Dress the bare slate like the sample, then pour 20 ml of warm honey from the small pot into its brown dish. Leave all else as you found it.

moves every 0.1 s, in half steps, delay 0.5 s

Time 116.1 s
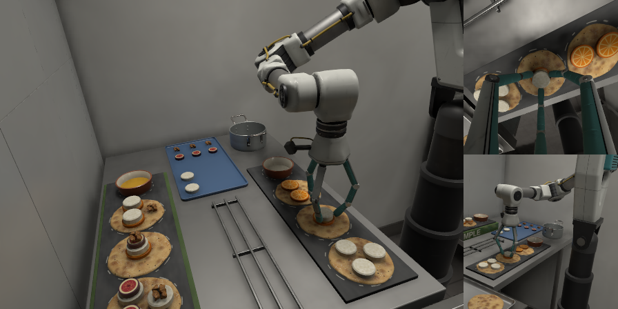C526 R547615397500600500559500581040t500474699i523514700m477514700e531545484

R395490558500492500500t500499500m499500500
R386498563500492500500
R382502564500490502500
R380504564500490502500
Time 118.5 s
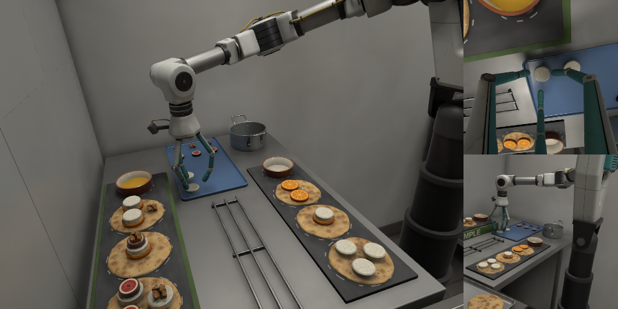C526 R463614441500600500538500593054t500467699i529517699m471517699e527527502

R504534498
R502530498
hold
R504508500
hold
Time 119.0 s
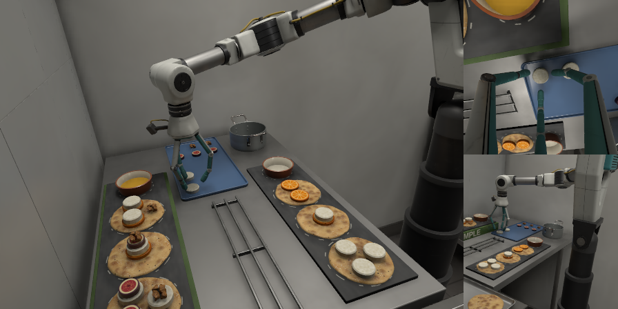C526 R463615442500600500538500593054t500467699i529517699m471517699e527527502

hold
R502498500
hold
Rt500505500i495497500m505497500
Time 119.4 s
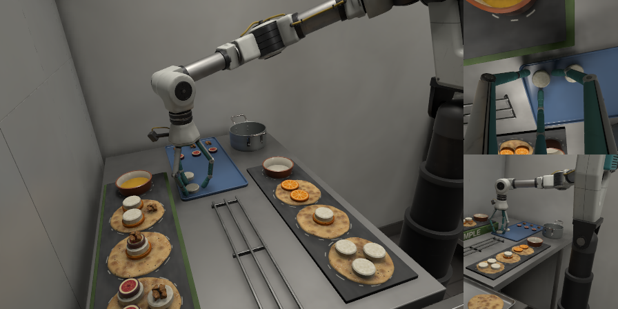C526 R463620441500600500538500593054t500467699i529517699m471517699e527529501

Rt500511500i491494500m510494500
Rt500503499i496497499m504497499
Rt500504499i494497499m506497499
Rt500505499i494497499m506497499
Ri494497499m506497499
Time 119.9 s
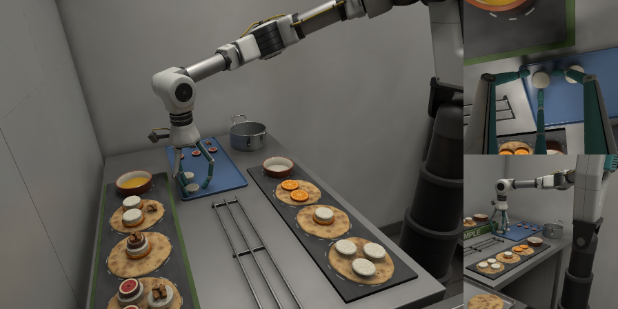C526 R463621441500600500538500593053t500467699i529517699m471517699e527529501

R508488497
R516470496
R540460494i494496498
R573458491500498500500
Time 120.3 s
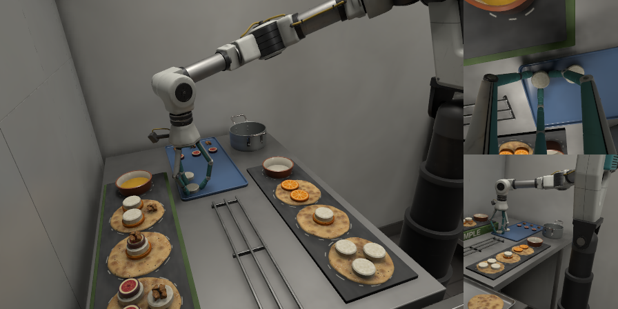C526 R463621441500600500538500593039t500473699i522513699m478513699e527529501

R605466488
R625476488
R635482487500498498500
R639486485500498498500i495497499
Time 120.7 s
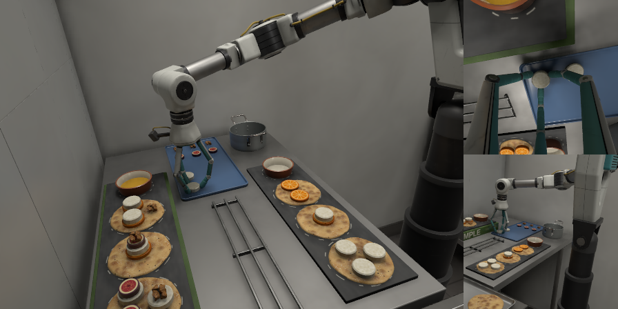C526 R464619441500600500538500593038t500475699i522513699m478513699e527529501

R641490484
R641490482500498498500
R641490484500498498500
R639490485
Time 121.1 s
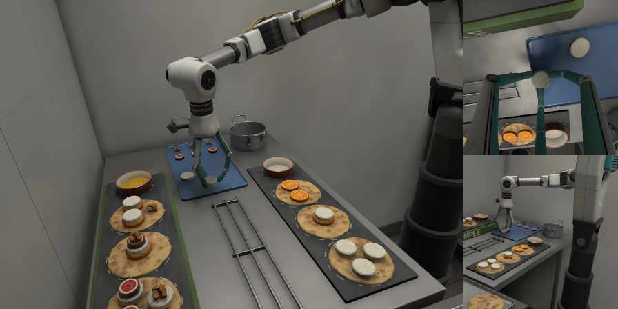C526 R479614440499600500537500593038t500475699i522513699m478513699e530527510

R635490485500498498500
R629492486500498498500
R615498487
R597506489
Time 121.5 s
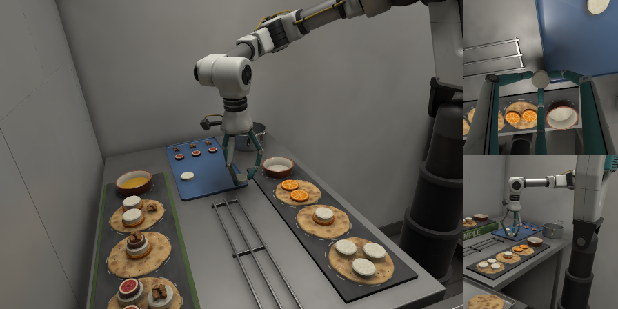C526 R501612437499600500536500593038t500475699i522513699m478513699e535527518

R573514491
R544522494
R522522496
hold
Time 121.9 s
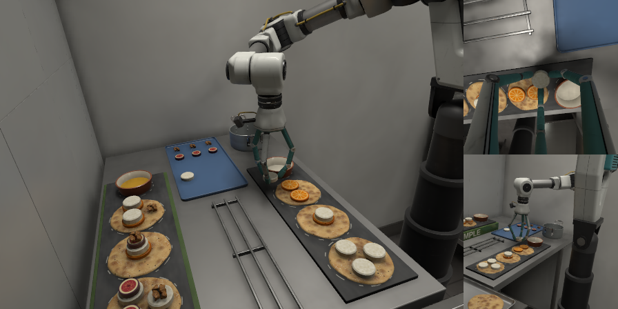C526 R522611436499600500535500594038t500475699i522513699m478513699e538528522

hold
R502500500
hold
hold
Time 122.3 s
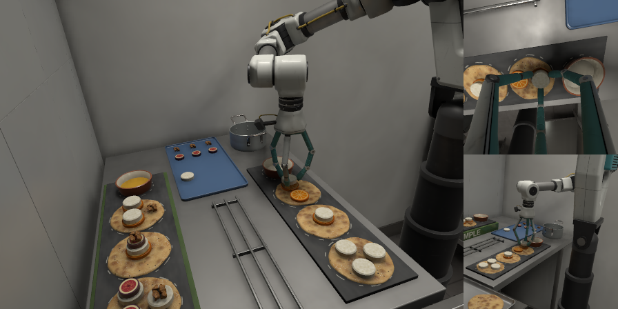C526 R533614434500600500535500594038t500475699i522513699m478513699e539531522

hold
R502496498t500503499i496498499m504498499
Rt500501500i499499500m501499500
R502492498t500499500i501500500m499500500
R502486498t500499500i501501500m499501500
R502474500t500498500i502501500m498501500
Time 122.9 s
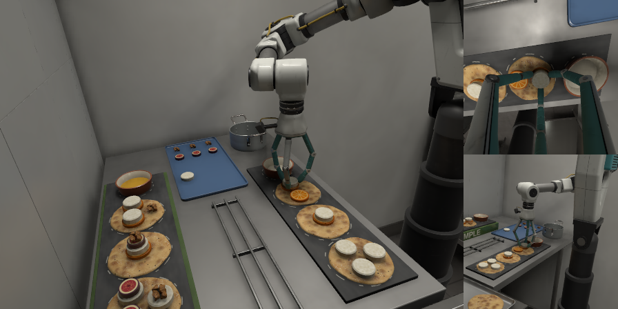C526 R534615435500600500535500594038t500475699i522513699m478513699e539532522

R496464500t500497500i502501500m498501500
R467460511500498500500t500494500i505503500m495503500
R434466522m495503500
R399480534500496500500
R375492540500496500500t500499500
R366500545500494502500i501500500
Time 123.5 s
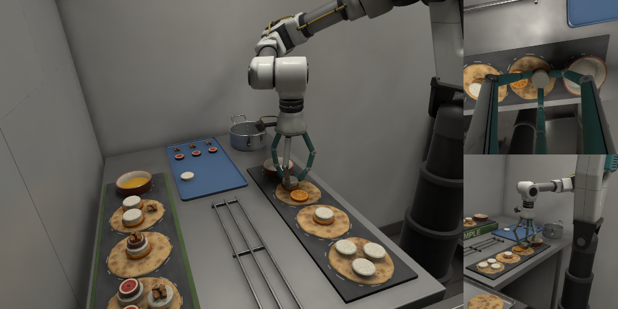C526 R533614434500600500535500594041t500473699i524514700m477514700e539531522

R362504545500494502500
R362506545500494502500
R360506546500494502500
R362508547500492502500
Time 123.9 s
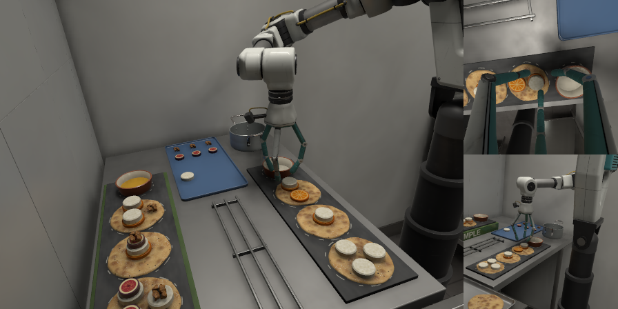C526 R525609437500600500534500594053t500467699i528517700m471517700e539527524

R362508545500492502500
R364508545500494502500
R368508545500494502500
R381508540
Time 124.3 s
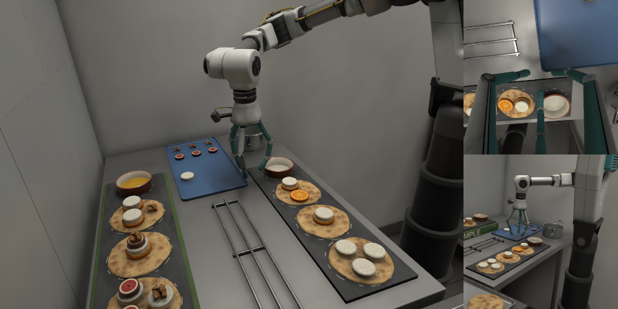C526 R503609444500600500531500595054t500467699i529517700m471517700e538525525

R397508534500496502500
R422512528
R444512519
R467510511
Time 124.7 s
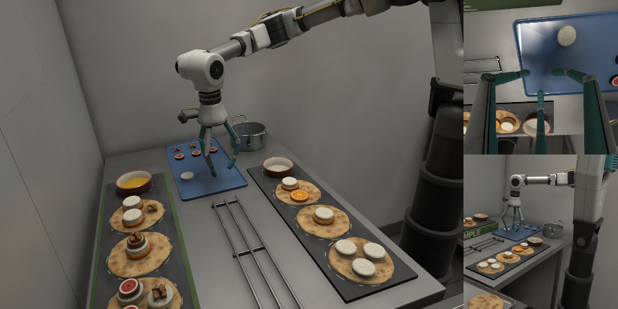C526 R480611452501600500527500596054t500467699i529517700m471517700e535525520

hold
hold
hold
hold
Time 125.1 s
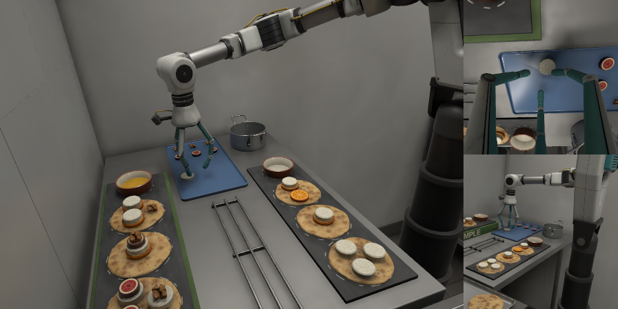C526 R462613458501600500525500597054t500467699i529517700m471517700e531525512

R504510500
R502524498
R502532498
R502530498
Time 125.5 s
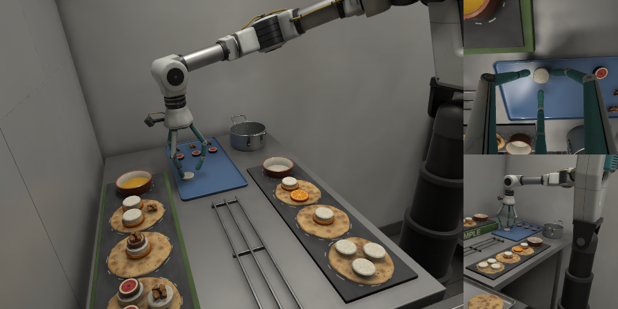C526 R457615459500600500524500597054t500467699i529517700m471517700e529525509

hold
R504508500
hold
hold
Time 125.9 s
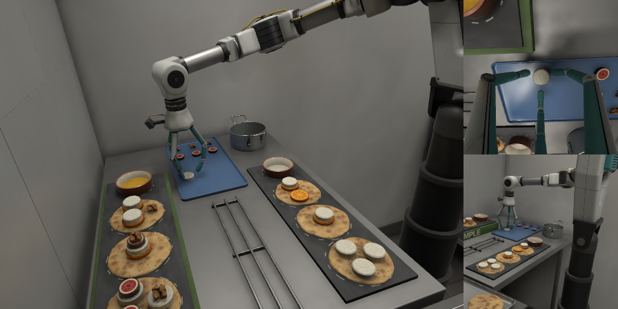C526 R457617459500600500524500597054t500467699i529517700m471517700e529526509

hold
Rt500502500i497499500m503498500
Rt500508500i492496500m508496500
Rt500501500i498499500m502499500
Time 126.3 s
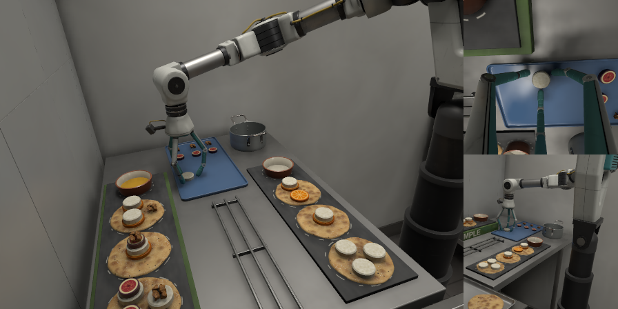C526 R457621459500600500524500597054t500467699i529517700m471517700e529528508

Rt500505499i494496498m506497498
Rt500502500i498499500m502498500
Rt500504500i496498500m504498500
Rt500499501i501501501m499500501
Rt500503499i496497498m505498498
R504494498
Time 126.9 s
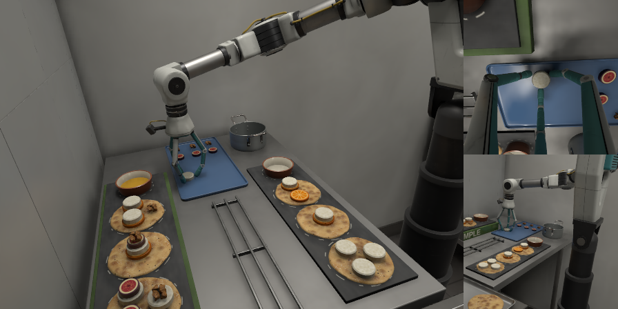C526 R457621459500600500524500597043t500472699i524514700m476514700e530528508

R513478493t500505499i494497499m506497499
R527462485502498500500
R560456472500494502500
R590460457500492500500
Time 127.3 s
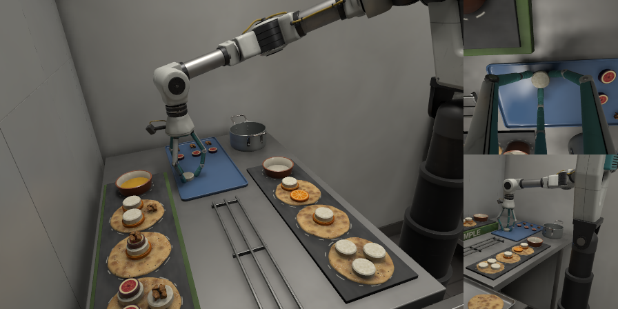C526 R457621459500600500524500597040t500473700i523513700m477513700e530528508

R617470447500488500500
R631478439500486500500
R636484435500484498500e517494533
R638486434500484498500
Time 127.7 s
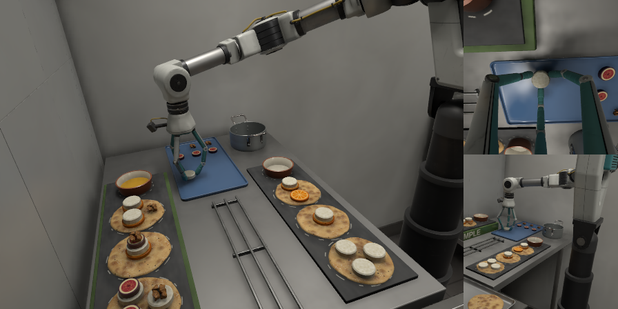C526 R459618458500600500524500597038t500475699i522513699m478513700e530527509

R638486434500484498500
R638486434500482498500
R639488436500482498500
R637488437500482498500
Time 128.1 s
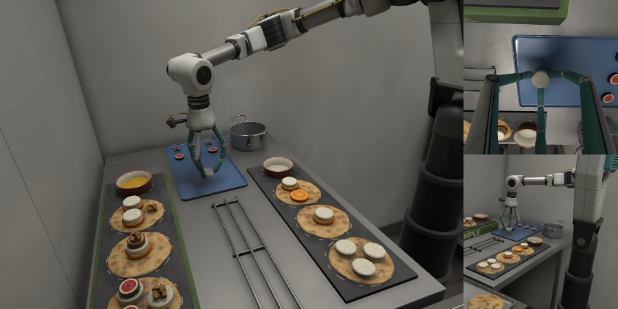C526 R474613451499600500519500598038t500475699i522513699m478513700e533525517

R637488437500484498500
R636488435500484498500
R633490437500486498500
R625496440500488500500
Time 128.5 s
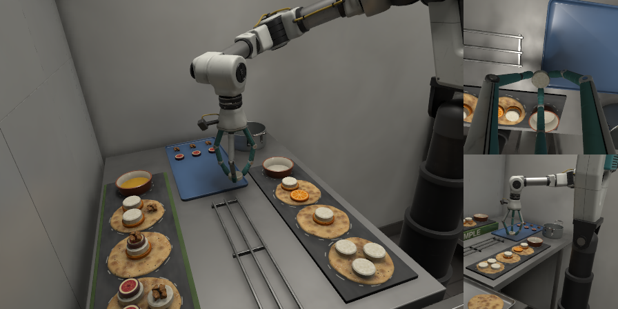C526 R498611440499600500508500600038t500475699i522513699m478513700e535525520

R606508450500490500500
R583520462
R552530477500496498500
R529532487
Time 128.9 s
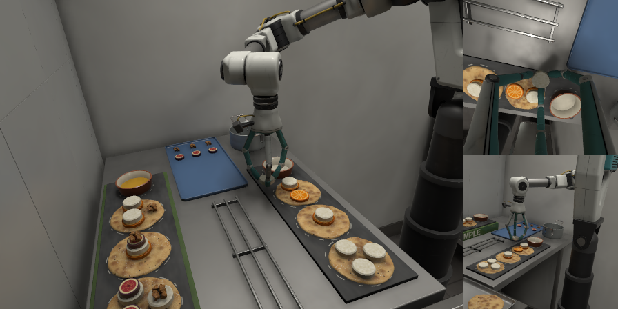C526 R520610430499600500499500600038t500475699i522513699m478513700e534528517

R512524495
hold
hold
hold
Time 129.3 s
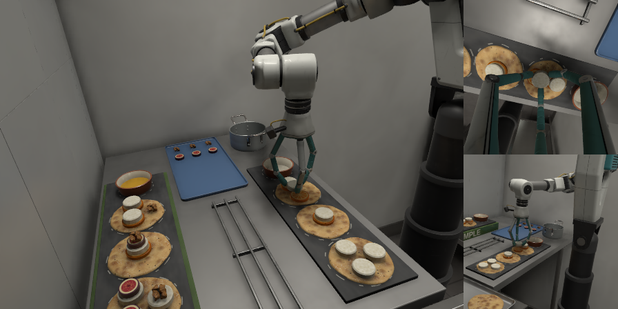C526 R536611422499600500494500600038t500475699i522513699m478513700e533532511

hold
hold
hold
hold
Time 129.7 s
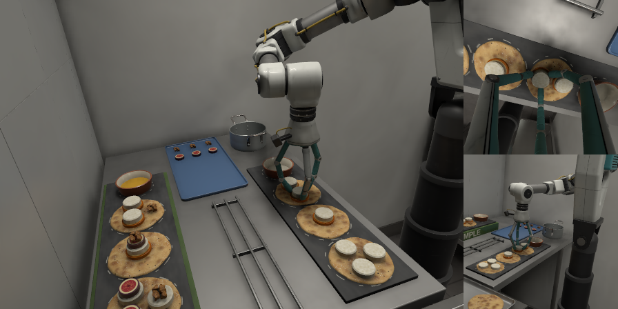C526 R538615421500600500493500600038t500475699i522513699m478513700e534535509

R502500500
hold
Rt500502499i494498498m505496498
R502498498
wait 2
Rt500503500i496499499m505499499
R502496500t500501500i499500500m502500500
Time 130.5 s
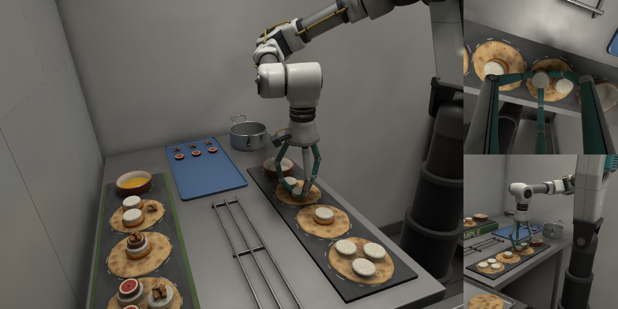C526 R538616421500600500493500600038t500475699i522513699m478513700e534535509

R502492500t500499500i501500500m499500500
R502486500t500498500i501500500m499500500
R504474498t500498500i502501500m498501500
R500464502t500497500m498501500
R482460526502506502500t500498500i503502500m497502500
